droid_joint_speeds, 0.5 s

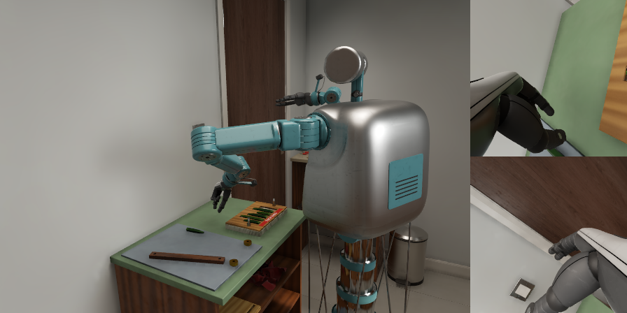R joints 50 0 -17 135 21 -95 111, 463 -28 507, 37 93 -3, 90 -37 -23, 96, tips 15 -12 123, 21 106 124, 4 106 125. L joints 92 66 -123 123 23 -66 74, 427 351 92, 2 35 -94, -100 5 -1, 15, tips 15 -25 124, 16 -67 125, 7 -44 74. Torso joints 417. Base. Camera -719 957 615, 83 -51 -23, -53 -85 -4

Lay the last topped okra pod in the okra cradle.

[0.00, 0.00, 0.00, 0.00, 0.00, 0.00, 0.00, 0.00, 0.000, 0.000, 0.000, 0.000, 0.000, 0.000, 0.000, 0.000, 0.000, 0.05, 0.41, -0.05, -0.19, 0.07, 0.95, -0.96, 0.84, 0.000, 0.000, 0.000, 0.000, 0.000, 0.000, 0.000, 0.000, 0.000, 0.000, 0.000, 0.000, 0.000]
